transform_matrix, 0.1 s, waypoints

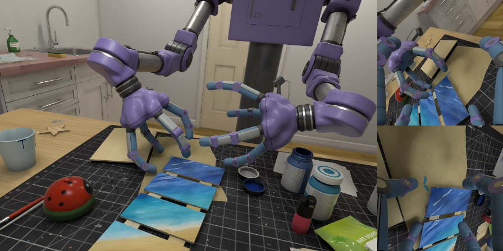R 644 -247 833, -11 55 -83, 62 69 37, 118, tips 0 -69 179, 69 0 178, 0 69 178, -69 0 179. L 606 -124 909, -21 -92 -32, -98 21 3, 191, tips 0 106 179, 105 0 179, 0 -105 179, -106 0 179. Camera 1162 -98 1124, -91 -19 -37, -23 97 7
right matrix: -0.776 0.621 -0.108 0.644 0.475 0.689 0.548 -0.247 0.415 0.374 -0.829 0.833; gripper: 0.118; thumb: 0.000 -0.069 0.179; index: 0.069 0.000 0.178; middle: 0.000 0.069 0.178; ring: -0.069 0.000 0.179
left matrix: -0.041 -0.977 -0.207 0.606 -0.320 0.209 -0.924 -0.124 0.947 0.029 -0.321 0.909; gripper: 0.191; thumb: 0.000 0.106 0.179; index: 0.105 0.000 0.179; middle: 0.000 -0.105 0.179; ring: -0.106 0.000 0.179

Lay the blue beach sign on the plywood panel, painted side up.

right matrix: -0.681 0.732 -0.030 0.664 0.594 0.576 0.562 -0.242 0.429 0.365 -0.827 0.835; gripper: 0.117; ring: -0.069 -0.001 0.179
left matrix: -0.036 -0.976 -0.215 0.641 -0.318 0.215 -0.923 -0.114 0.947 0.035 -0.318 0.913; gripper: 0.192; thumb: 0.000 0.106 0.178; index: 0.106 0.000 0.179; middle: 0.000 -0.106 0.179; ring: -0.107 0.000 0.179
